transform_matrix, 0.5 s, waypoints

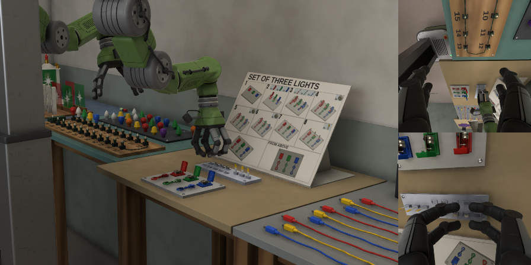R 475 -104 39, -6 -17 -98, 9 98 -17, 14, tips 18 -15 131, 18 15 130, -18 15 131, -18 -15 130. L 401 261 201, -6 -37 -93, 99 -14 0, 126, tips 18 74 147, 18 -74 147, -18 -74 147, -18 74 147. Base. Camera -715 -1334 489, 66 72 -21, 73 -68 0
right matrix: -0.994 0.088 -0.057 0.475 0.096 0.982 -0.165 -0.104 0.041 -0.170 -0.985 0.039; gripper: 0.014; thumb: 0.018 -0.015 0.131; index: 0.018 0.015 0.130; middle: -0.018 0.015 0.131; ring: -0.018 -0.015 0.130
left matrix: 0.128 0.990 -0.056 0.401 0.920 -0.139 -0.367 0.261 -0.371 -0.005 -0.929 0.201; gripper: 0.126; thumb: 0.018 0.074 0.147; index: 0.018 -0.074 0.147; middle: -0.018 -0.074 0.147; ring: -0.018 0.074 0.147
base: 0.000 0.000 0.000

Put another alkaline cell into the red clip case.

right matrix: -0.995 0.089 -0.051 0.475 0.096 0.982 -0.162 -0.104 0.036 -0.166 -0.986 0.014; gripper: 0.013; thumb: 0.018 -0.015 0.130; index: 0.018 0.015 0.131; middle: -0.018 0.015 0.130; ring: -0.018 -0.015 0.131
left matrix: 0.128 0.990 -0.057 0.401 0.920 -0.140 -0.367 0.260 -0.371 -0.005 -0.928 0.201
